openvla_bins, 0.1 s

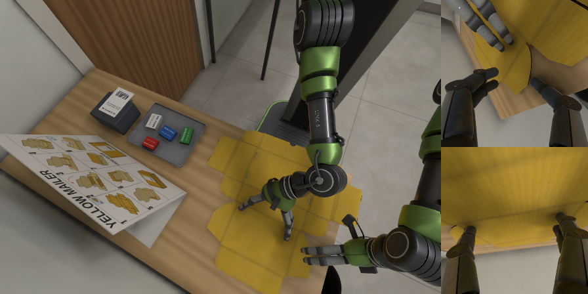R 131 218 610, -20 79 58, 86 43 -28, 126, tips 0 -76 146, 12 75 146, -12 74 147. L 253 288 552, -67 37 65, 74 21 64, 52, tips 0 35 145, 12 -34 146, -12 -34 146. Base. Camera 670, -5 -41 -91

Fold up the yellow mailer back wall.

128 128 128 128 128 128 239 128 128 128 128 128 128 128 128 128 124 128 128 128 128 128 108 128 128 128 128 128 128 128 128 128 128 128 128
